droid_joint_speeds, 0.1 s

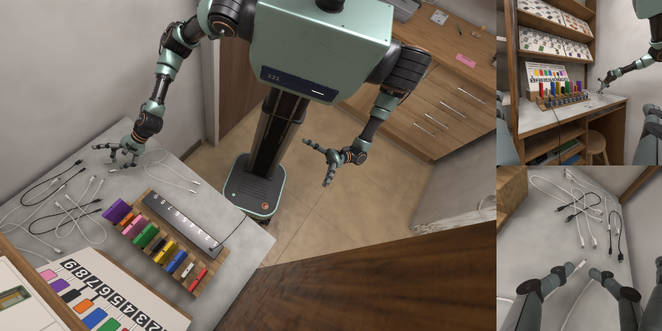R joints -27 43 95 -9 -38 124, 414 -560 933, 61 -43 -67, -10 -87 48, 61, tips 0 -16 145, 12 103 128, -12 21 147. L joints -54 22 95 147 -76 -60, 164 169 1045, 56 -80 20, -81 -58 -5, 126, tips 0 96 132, 12 -103 128, -12 -103 128. Torso joints 906. Base. Camera 673 -34 1848, -44 -3 -90, -32 94 12

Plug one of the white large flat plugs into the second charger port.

[0.19, -0.14, -0.39, -0.15, 0.10, 0.74, 0.52, 0.000, 0.000, 0.000, 0.000, 0.000, 0.000, 0.000, 0.000, 0.000, 0.00, 0.00, 0.00, 0.00, 0.00, 0.00, 0.00, 0.000, 0.000, 0.000, 0.000, 0.000, 0.000, 0.000, 0.000, 0.000, 0.000, 0.000, 0.000, 0.00]
